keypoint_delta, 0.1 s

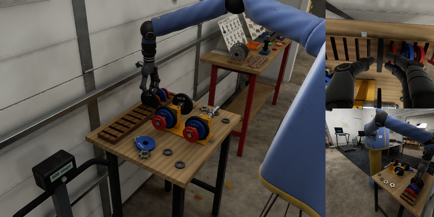R -69 706 1405, 0 100 0, 56 0 83, 28, tips 0 -26 176, 15 24 178, -15 25 178. Base. Camera 831, 0 50 86, 100 -1 0

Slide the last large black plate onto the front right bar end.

R500510499504500507496500495t500504500i500496500m500496500 B500500500
